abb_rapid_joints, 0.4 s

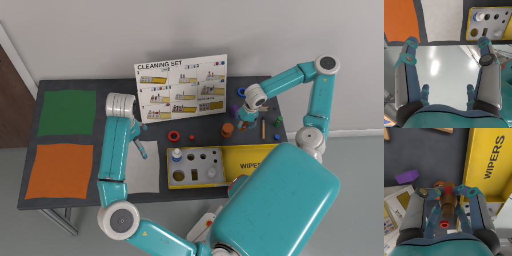R joints 72 88 -74 138 92 -78 -25, 309 -314 947, -1 0 -100, -3 100 0, 25, tips 0 -19 123, 20 0 122, 0 19 122, -19 0 122. L joints 112 48 -71 72 -69 110 -37, 491 174 1222, 0 0 -100, 0 -100 0, 126, tips 0 73 123, 73 0 123, 0 -73 123, -73 0 123. Torso joints 442. Base. Camera 87 436 2167, 27 -41 -87, -75 -66 8
T_ROB_R: MoveAbsJ [71.8,88.0,-73.6,138.4,91.5,-77.6,-25.2], vmax, fine, tool0;
T_ROB_R: g_MoveTo 24.6;
T_ROB_R: Set_thumb [0.0,-19.1,122.7];
T_ROB_R: Set_index [20.0,0.0,122.3];
T_ROB_R: Set_middle [0.0,19.0,122.1];
T_ROB_R: Set_ring [-18.6,0.0,122.3];
T_ROB_L: MoveAbsJ [111.6,47.9,-70.6,71.7,-68.6,110.0,-37.2], vmax, fine, tool0;
T_ROB_L: g_MoveTo 126.1;
T_ROB_L: Set_thumb [0.0,72.7,123.1];
T_ROB_L: Set_index [72.8,0.0,123.1];
T_ROB_L: Set_middle [0.0,-72.8,123.1];
T_ROB_L: Set_ring [-72.8,0.0,123.1];
Set_torso [442.0];
Set_base [0.0,0.0,0.0];

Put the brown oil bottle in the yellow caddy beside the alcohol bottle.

T_ROB_R: MoveAbsJ [76.4,69.7,-73.2,132.2,90.4,-82.7,-12.9], vmax, fine, tool0;
T_ROB_R: g_MoveTo 9.9;
T_ROB_R: Set_thumb [0.0,-2.2,114.6];
T_ROB_R: Set_index [-1.9,0.0,110.8];
T_ROB_R: Set_middle [0.0,-3.7,109.9];
T_ROB_R: Set_ring [3.7,0.0,109.8];
